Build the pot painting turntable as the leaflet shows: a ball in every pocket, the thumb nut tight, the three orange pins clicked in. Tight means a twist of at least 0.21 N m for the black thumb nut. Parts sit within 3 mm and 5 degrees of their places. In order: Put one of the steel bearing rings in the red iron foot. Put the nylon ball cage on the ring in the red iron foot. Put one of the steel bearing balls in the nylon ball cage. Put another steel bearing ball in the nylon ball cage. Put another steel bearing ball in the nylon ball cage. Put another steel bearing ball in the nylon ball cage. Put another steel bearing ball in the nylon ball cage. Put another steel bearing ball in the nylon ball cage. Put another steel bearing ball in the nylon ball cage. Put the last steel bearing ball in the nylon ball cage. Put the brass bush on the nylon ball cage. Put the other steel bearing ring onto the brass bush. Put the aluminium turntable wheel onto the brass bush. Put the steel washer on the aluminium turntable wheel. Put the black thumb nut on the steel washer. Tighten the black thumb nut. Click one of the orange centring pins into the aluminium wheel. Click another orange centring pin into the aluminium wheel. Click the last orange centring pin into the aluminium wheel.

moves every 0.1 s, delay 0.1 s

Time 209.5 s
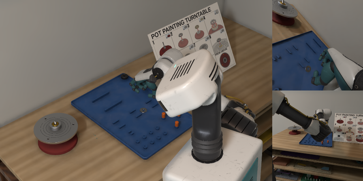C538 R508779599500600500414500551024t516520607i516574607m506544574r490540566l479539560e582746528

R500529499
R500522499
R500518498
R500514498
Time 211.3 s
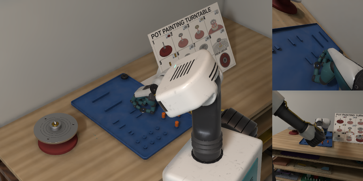C538 R508795599500600501414500551014t517525607i517565608m506543574r490540566l479539560e578752524

Rt500502499i500497499m500500497r500500497l500500497
Rl501500497
Rt500504499i500496499m500500497r500500497
Rm500500497r500500497l501501498
Ri501495499m500500497r500500497l500500498
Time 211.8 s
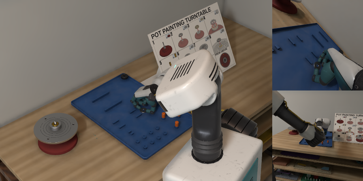C538 R508795599500600500414500551014t517526607i517565607m506543571r490540563l479539557e578752524

Rm500500497r500500497l500500498
Rm500500497r500500497l500500498
hold
R500496499m500500497r500501498l500501498
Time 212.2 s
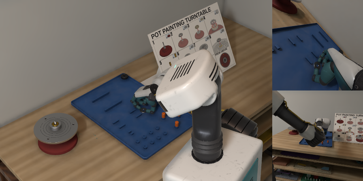C538 R508794599500600500414500551014t517526607i518565608m506544567r490540560l479540554e578752524

R500492498
R500488499
R501485498m500501499r499501499l500501499
R501479499
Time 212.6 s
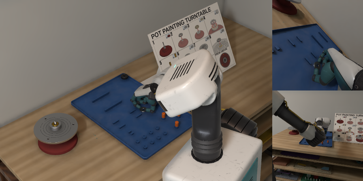C538 R508792599500600500414500552013t517526607i518566608m506544565r490541558l478541553e579751525

R500472498
R496461497
R492453494
R481452489
